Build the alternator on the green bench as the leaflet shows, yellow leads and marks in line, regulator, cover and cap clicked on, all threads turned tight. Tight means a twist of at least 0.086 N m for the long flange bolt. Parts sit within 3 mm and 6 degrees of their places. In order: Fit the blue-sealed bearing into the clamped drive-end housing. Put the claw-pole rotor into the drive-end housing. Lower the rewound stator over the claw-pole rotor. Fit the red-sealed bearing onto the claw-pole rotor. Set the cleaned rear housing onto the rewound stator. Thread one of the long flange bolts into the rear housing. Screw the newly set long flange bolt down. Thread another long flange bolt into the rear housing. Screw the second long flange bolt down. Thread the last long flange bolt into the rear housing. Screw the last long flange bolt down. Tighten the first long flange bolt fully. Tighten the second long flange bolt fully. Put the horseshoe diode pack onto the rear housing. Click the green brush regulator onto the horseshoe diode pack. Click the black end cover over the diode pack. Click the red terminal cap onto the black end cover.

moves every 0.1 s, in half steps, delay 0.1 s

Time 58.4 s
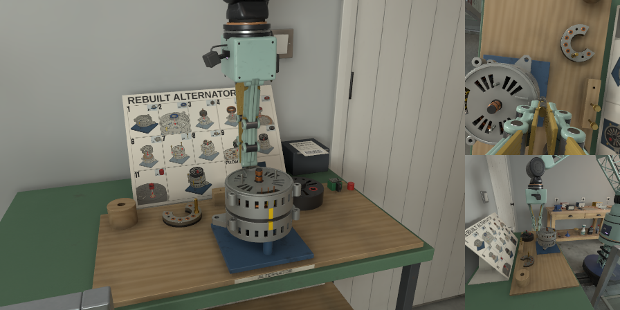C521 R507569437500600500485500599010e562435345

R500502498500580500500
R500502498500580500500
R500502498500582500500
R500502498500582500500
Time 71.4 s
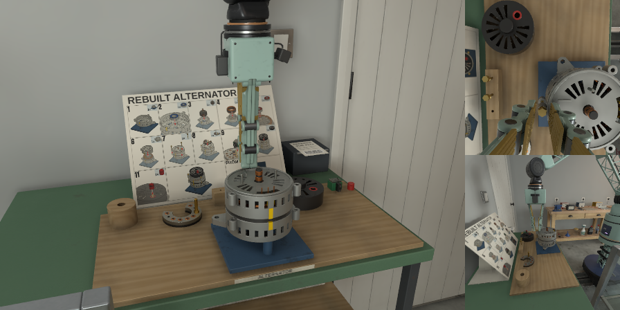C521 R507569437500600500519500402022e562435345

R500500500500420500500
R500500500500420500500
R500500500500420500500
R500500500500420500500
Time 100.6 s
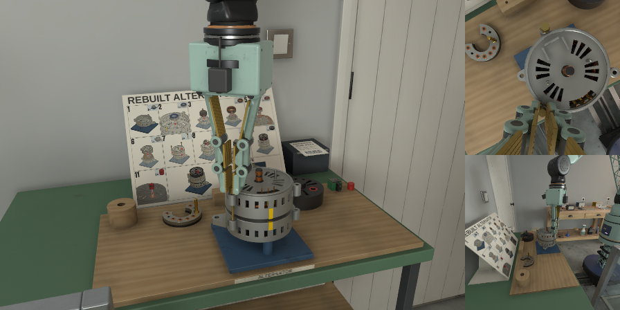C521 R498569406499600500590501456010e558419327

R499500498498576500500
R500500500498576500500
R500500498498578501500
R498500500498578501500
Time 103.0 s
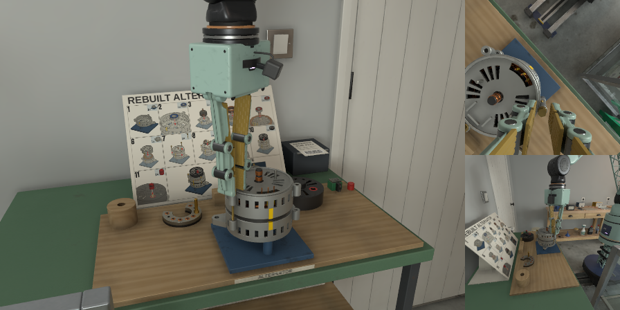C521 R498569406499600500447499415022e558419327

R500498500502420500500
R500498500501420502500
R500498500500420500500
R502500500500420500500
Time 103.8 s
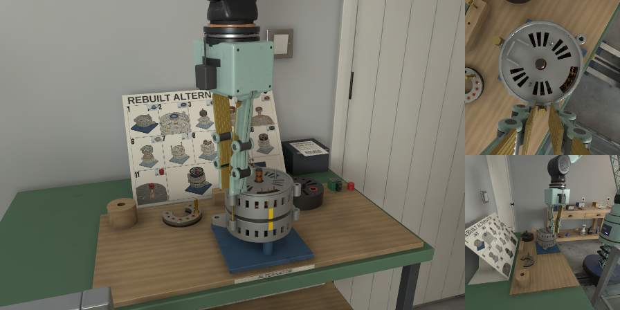C521 R498569406499600500563501423022e558419327

R500500500502420500500
R500498500502420500500
R500500500500420500500
R500502500500420500500
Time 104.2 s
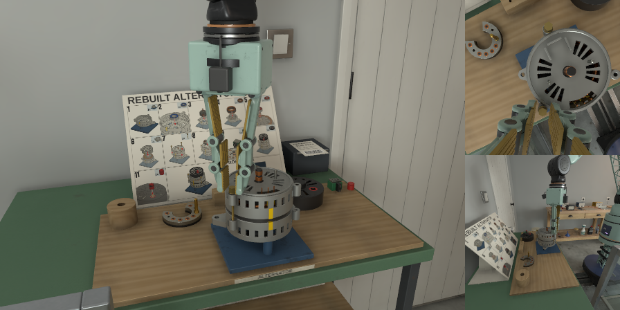C521 R498569406499600500597501474022e558419327

R500500500502420500500
R500498500502422500500
R500500500500422500500
R500502500500420500500
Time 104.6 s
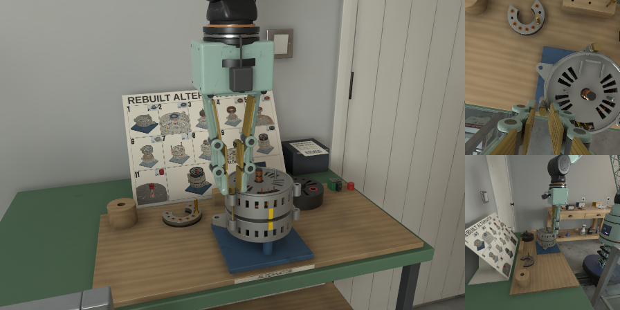C521 R498569406499600500594501535022e558419327

R500500500502420500500
R500498500502420500500
R500500500502420500500
R500502500500420500500
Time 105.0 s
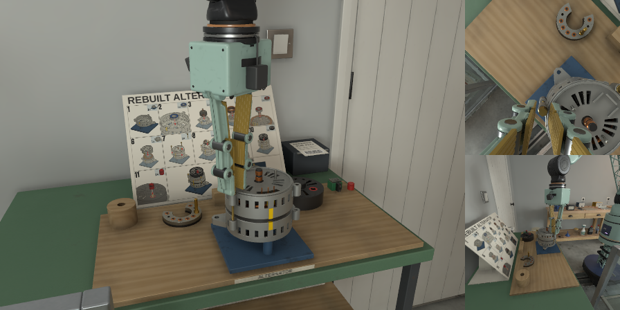C521 R498569405499600500556501583022e558419327

R500500500500420500500
R500500502502420500500
R500500500502422500500
R500500500502422500500
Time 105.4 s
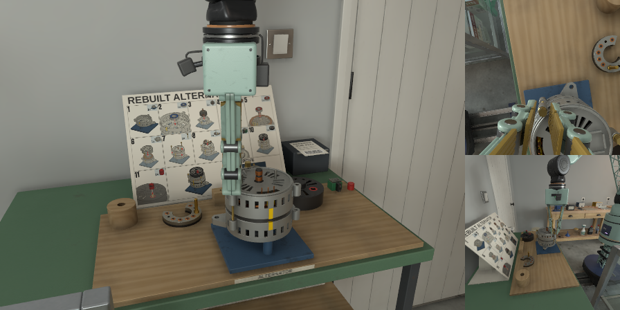C521 R498569406499600500497500600022e558419327

R500500500500420500500
R500500500500420500500
R500500500502420500500
R500500500502420500500
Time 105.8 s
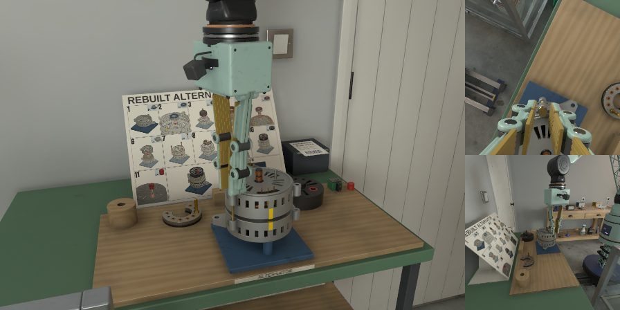C521 R498569406499600499440500580022e558419327

R500498500502420500500
R500500500500422500500
R500500500500446500500
R500502500500478500500
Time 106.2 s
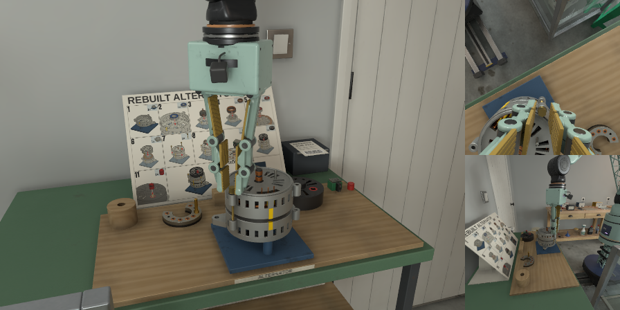C521 R498569405499600500405499531022e558419327

hold
hold
R500498500500502500478
hold
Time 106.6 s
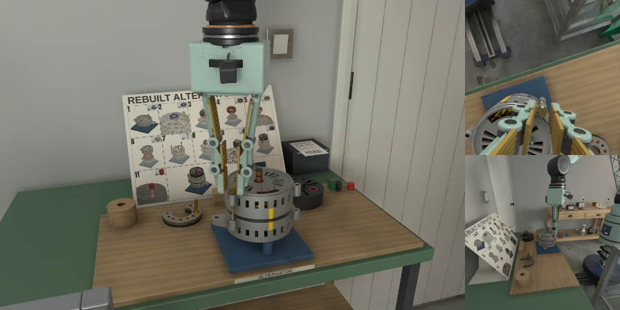C521 R498569405499600500402499521022e558419327

hold
hold
hold
hold
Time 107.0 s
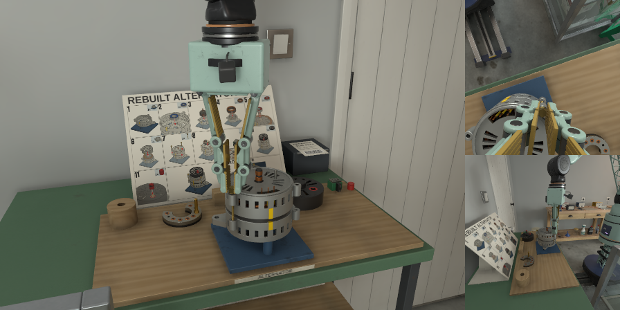C521 R498569405499600499402499522011e558419327

hold
R500500502500524500500
R500502502500558500500
R500502500500576500500
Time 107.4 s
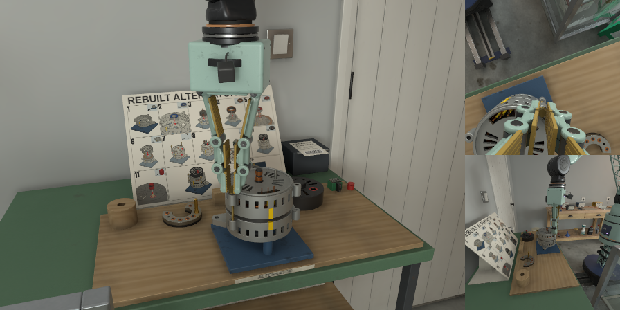C521 R498569405499600499404499529010e558419327

R500502500500580500500
R500502500498580500500
R502502500498580500500
R502502500498580500500
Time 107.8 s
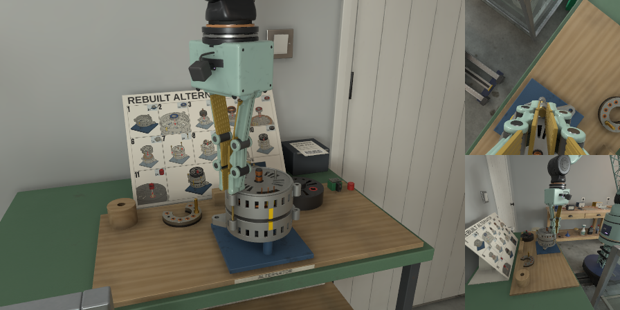C521 R498569406499600500437499578010e558419327

R502502500500580500500
R502502500498580500500
R502502500498580500500
R502500499498580500500
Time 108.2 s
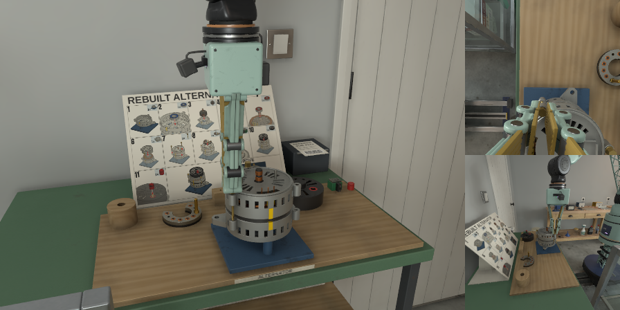C521 R498569406499600500494500600010e558419327

R502500499498580500500
R502502499498578500500
R502500499498578500500
R500500498498580500500
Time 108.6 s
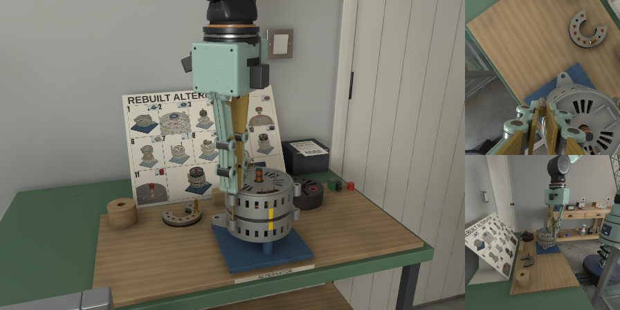C521 R498569406498600500553501585010e558419327

R500500498498580500500
R500500498498580500500
R500500498498580500500
R500500498496580499500
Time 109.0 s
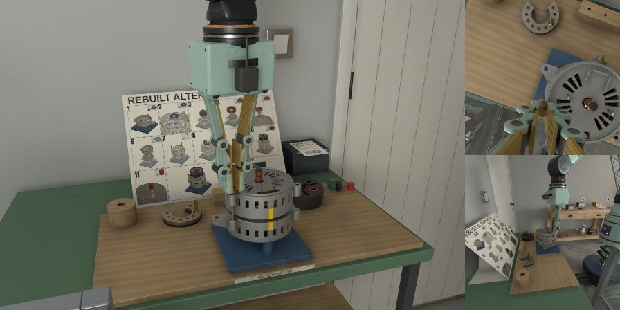C521 R498569406499600501592501538010e558419327

R500500498496580501500
R500500498498580501500
R500500498500580500500
R499500498498580500500
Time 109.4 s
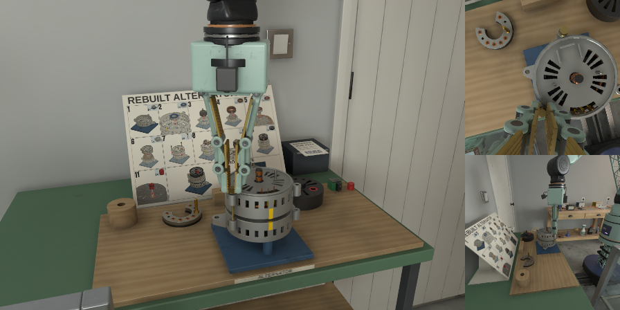C521 R498569406498600500597502477010e558419327

R499500498498580500500
R499500498498580500500
R499500498498578500500
R499500498498580501500
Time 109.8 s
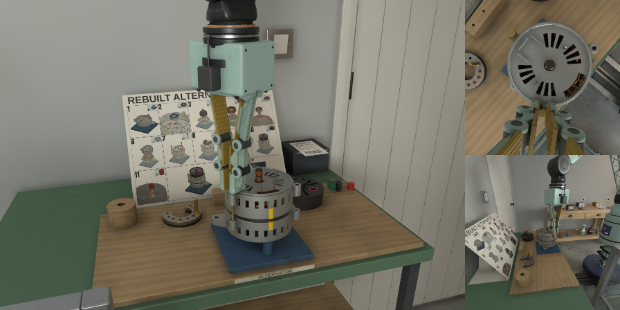C521 R498569406499600500566501425010e558419327

R499500498498580501500
R498500500498580501500
R498500500498580500500
R498500500498580500500
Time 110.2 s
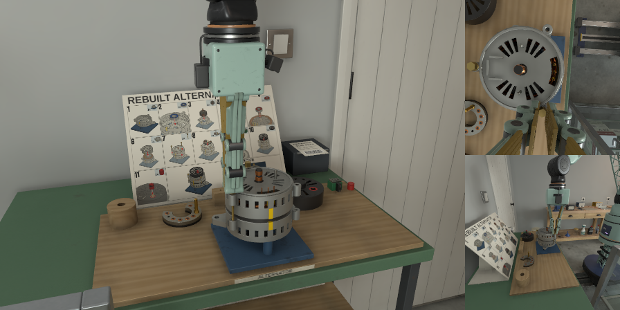C521 R499569406499600500510500401010e558419327

R498500500498580500500
R498500500500580502500
R498500500500576502500
R498500500500548502500
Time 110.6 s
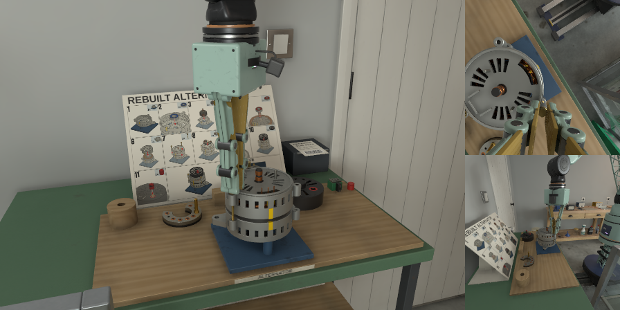C521 R499569406499600500450499413010e558419327

R498500500498516500500
hold
R498500500500500500500
hold
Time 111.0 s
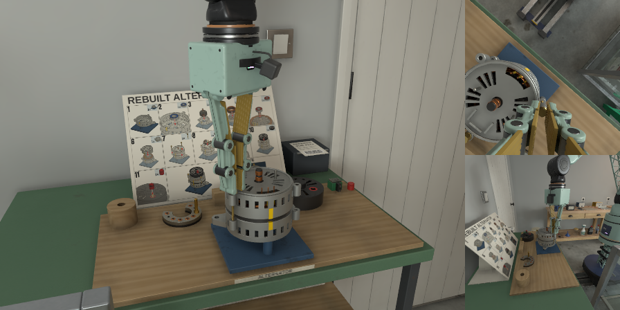C521 R498569406499600499433499426010e558419327

hold
R498500501500498502511
hold
R500502500500500500500
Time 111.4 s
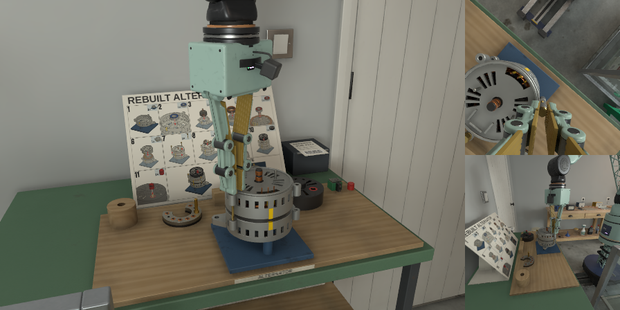C521 R498569406499600500433499426012e558419327

hold
R500500500500496500500
R500498500500468500500
R500500500500436500500
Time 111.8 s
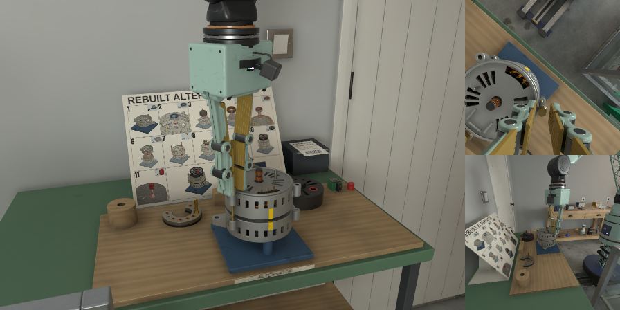C521 R498569406499600500433499425022e558419327

R500500500500422500500
R500500500502420500500
R500500500502420500500
R500498498502420500500
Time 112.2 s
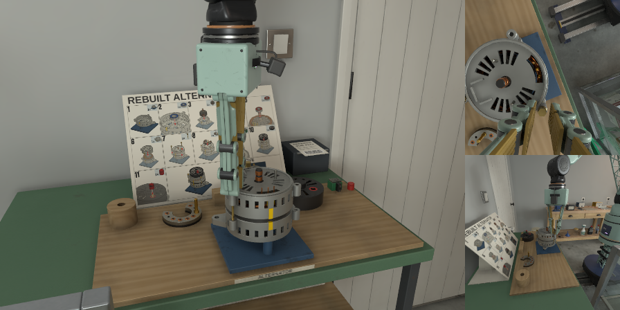C521 R498569406499600500482499402022e558419327

R500500500500420500500
R500500500500420500500
R500502500500420500500
R500500500502420500500
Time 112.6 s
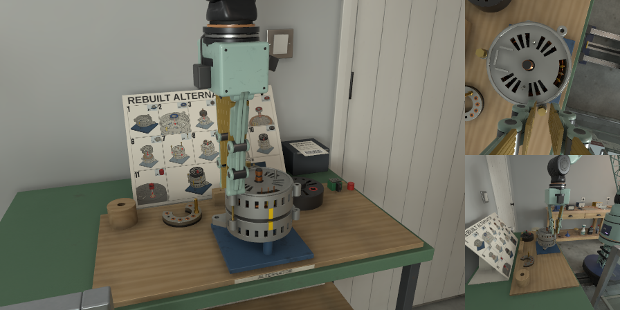C521 R498569406499600500543500410022e558419327

R500498500502420500500
R500500500500420500500
R500500500500422500500
R500500500502422500500
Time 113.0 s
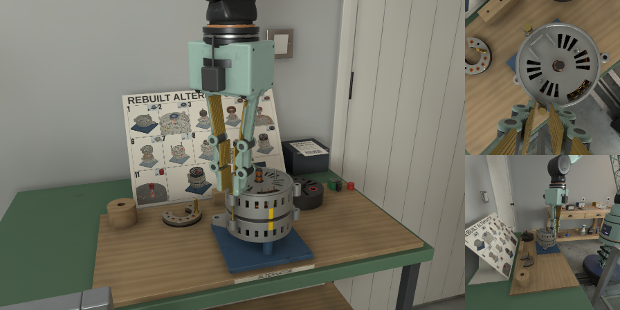C521 R498569405499600500587501451022e558419327

R500500500502420500500
R500500500500420500500
R500502500500420500500
R500500500502420500500
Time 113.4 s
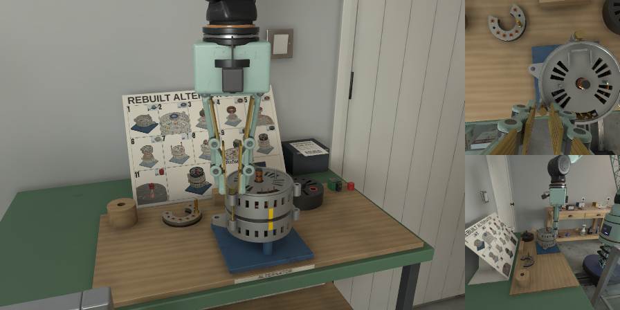C521 R498569405499600500599501511022e558419327

R500500500502420500500
R500500500500420500500
R500500500500422500500
R500500500502422500500
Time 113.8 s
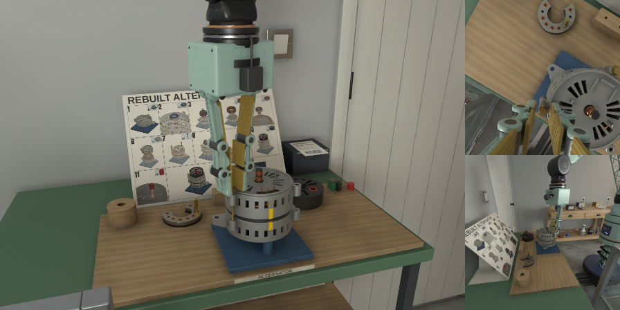C521 R498569405499600500575501567022e558419327

R500498500502420500500
R500500500502420500500
R500500500500420500500
R500500500500420500500
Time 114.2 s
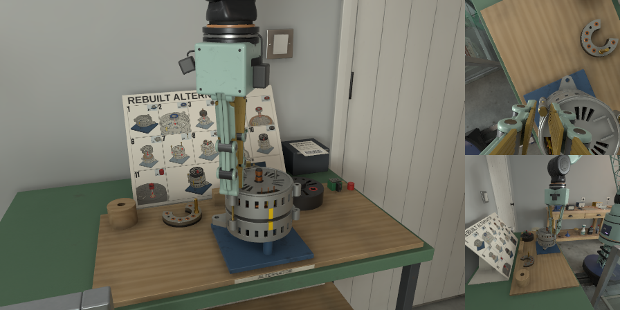C521 R498569405499600500522500597022e558419327

R500500500502420500500
R500500500502420500500
R500500500502420500500
R500500500500420500500
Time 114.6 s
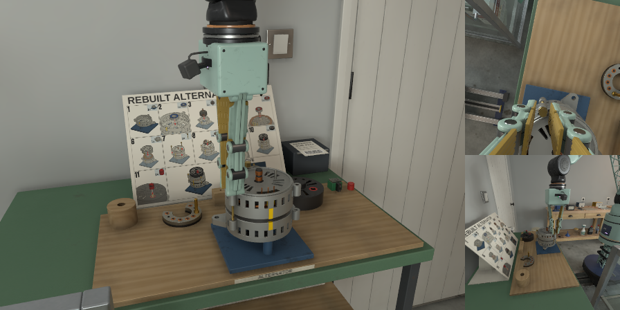C521 R498569405499600500461500592022e558419327

R502500500500420500500
R500500500502422500500
R500500500502422500500
R500500500500428500500
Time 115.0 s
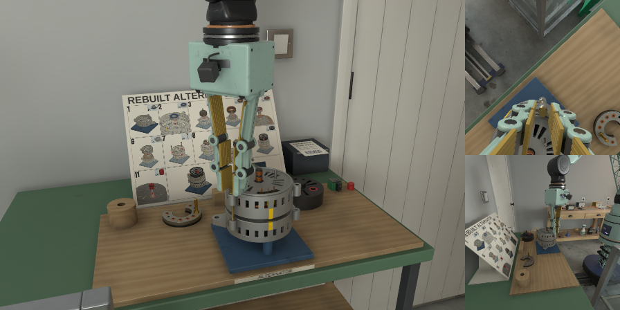C521 R498569405499600500415499553022e558419327

R500500500500458500500
R500500500500488500500
hold
hold
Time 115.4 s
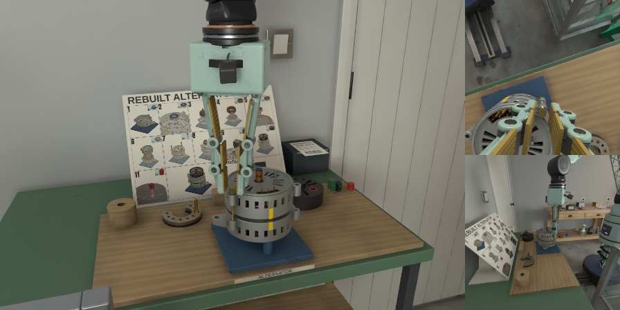C521 R498569405499600500402499521022e558419327

R500502500500500500478
R500500500
hold
hold
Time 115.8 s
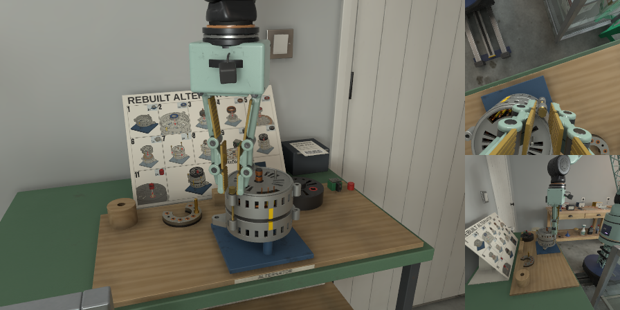C521 R498569405499600500402499521017e558419327

hold
hold
R500500500500508500500
R500500500500538500500
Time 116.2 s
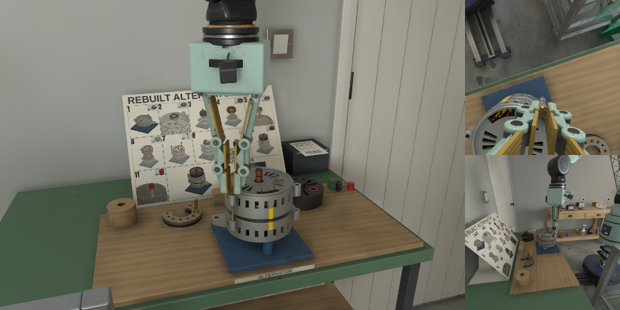C521 R498569405499600500402499522010e558419327

R500500500500566500500
R500500500498578500500
R500500500498580500500
R500500500498580500500
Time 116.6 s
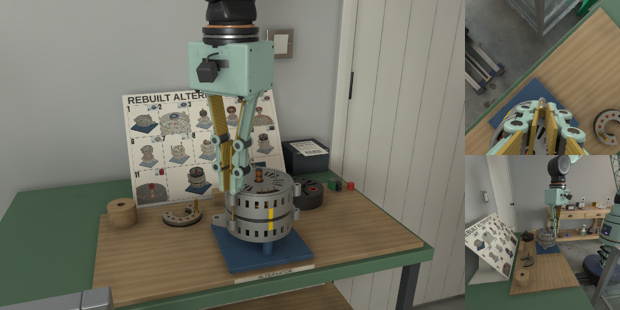C521 R498569405499600500425499566010e558419327

R502500500500580500500
R502500500498580500500
R502500499498580500500
R502500499498580500500
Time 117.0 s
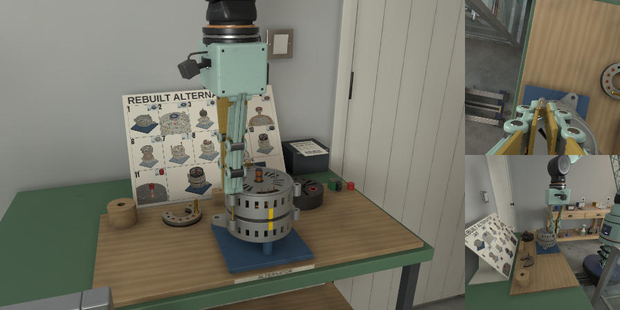C521 R498569406498600500477500597010e558419327

R502500499498580500500
R502500499498580500500
R502500499498580500500
R502500499498580500500
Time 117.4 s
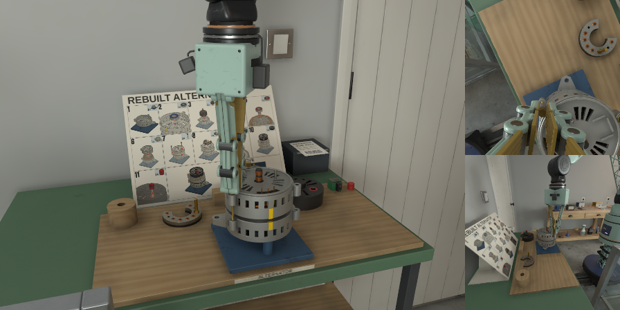C521 R498569406498600501538500592010e558419327

R503500497496580499500
R501500496496580499500
R501500496496580499500
R501500496498578500500
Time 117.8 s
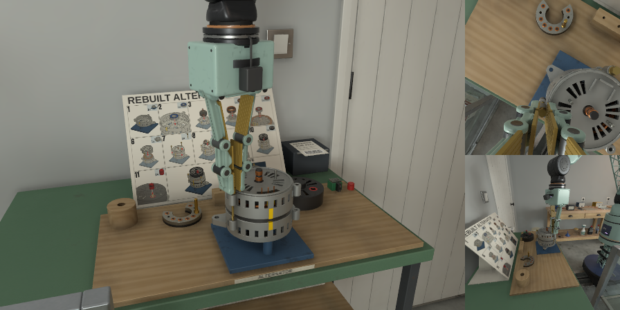C521 R498569406499600500585501553010e558419327

R501500496498578500500
R501500496498580500500
R501500496498580500500
R499500496496580501500
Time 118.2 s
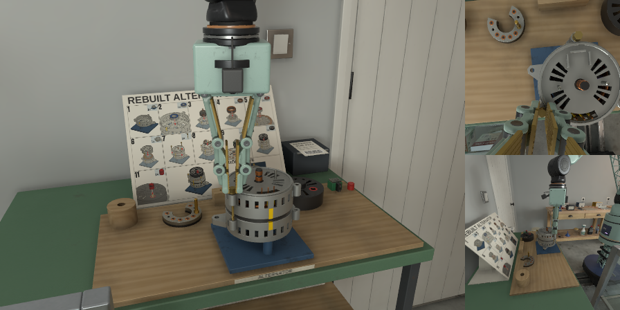C521 R498569406499600501600501494010e558419327

R499500496496580501500
R499500496498580500500
R499500496498580500500
R499500496498580500500
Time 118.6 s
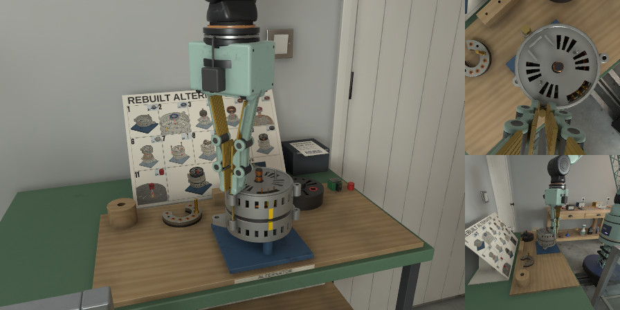C521 R498569406499600501578501437010e558419327

R499500498498580501500
R497500497498580501500
R499500498498580501500
R497500497498580501500
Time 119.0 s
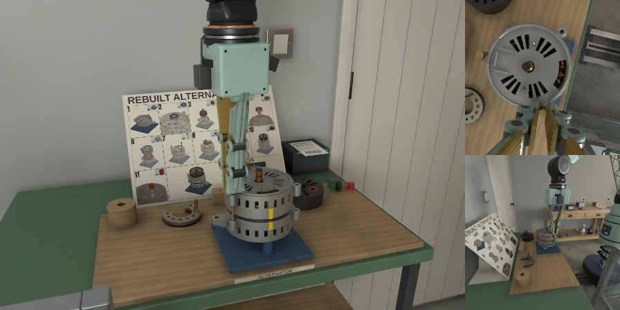C521 R499569406499600500527501404010e558419327

R497500497498578501500
R497500497498580501500
R498500500498580500500
R498500500498580500500
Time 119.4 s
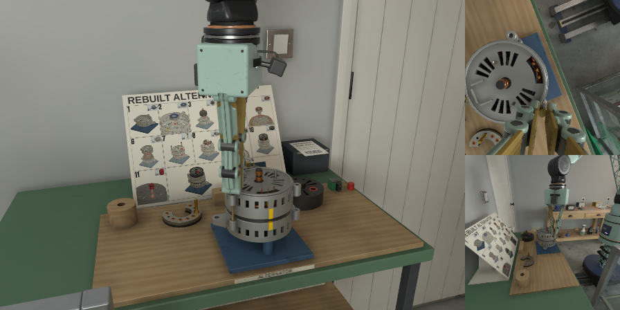C521 R499569406499600500466500406010e558419327

R498500500498566501500
R498500500500534502500
hold
R498500500500500500500
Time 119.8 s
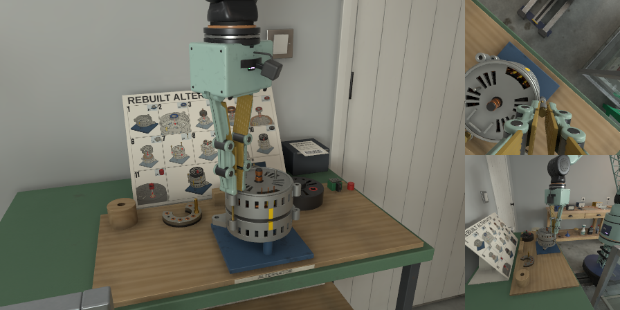C521 R499569405499600500433499426010e558419327

hold
R498500500500500500511
hold
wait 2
R500500500500486500500
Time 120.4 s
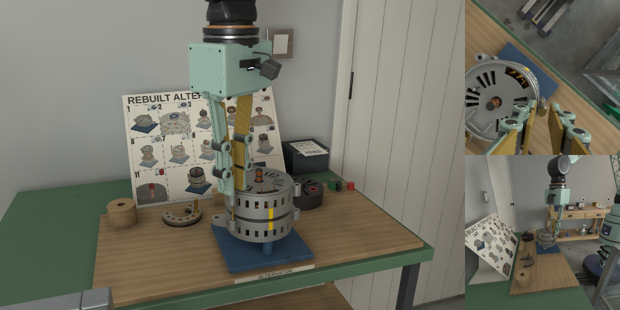C521 R498569405499600500433499426022e558419327

R500500500500454500500
R500500500500430500500
R500502500502420500500
R500502500502418500500
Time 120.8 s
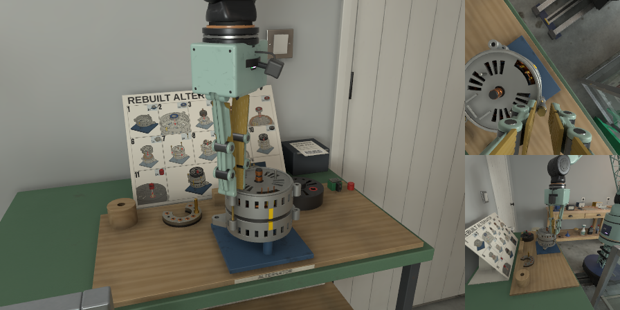C521 R498569405499600499458499409022e558419327

R500500500500420500500
R500500500500420500500
R500500500502420500500
R500500500502422500500
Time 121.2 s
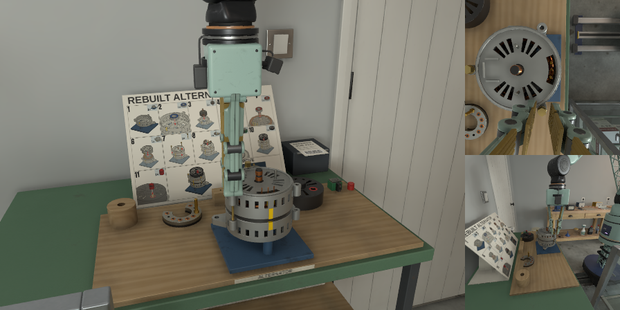C521 R498570405499600500520500402022e558419327

R500500498500422500500
R500502500500420500500
R500500500500420500500
R500500500500420500500
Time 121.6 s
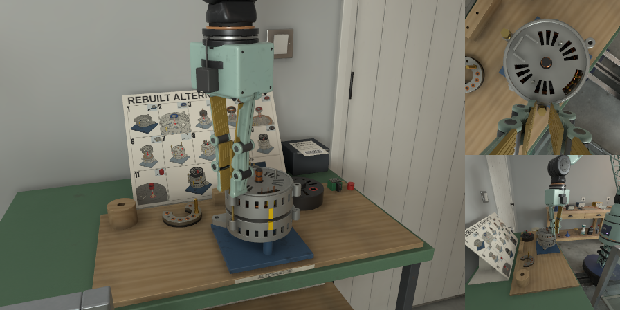C521 R498570405499600500573501431022e558419327

R500500500502420500500
R500500500502420500500
R500498500500420500500
R500500500500420500500
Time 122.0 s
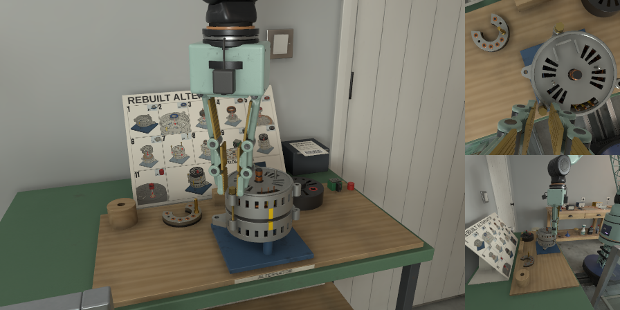C521 R498570405499600500599501486022e558419327

R500500500500422500500
R500500500502422500500
R500500500502420500500
R500500500500420500500
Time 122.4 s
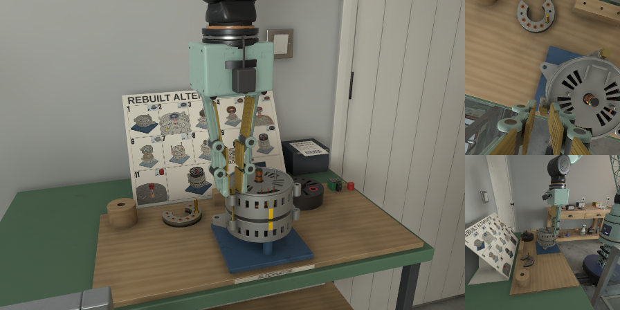C521 R498570405499600500589501546022e558419327

R500500500500420500500
R502502500502420500500
R500500500501420502500
R500500500500420500500
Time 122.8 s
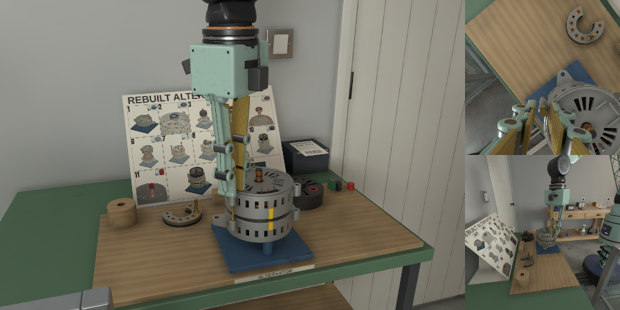C521 R498570405499600500545501589022e558419327

R500500500500420500500
R500500500502420500500
R502498500502420500500
R500500500502420500500
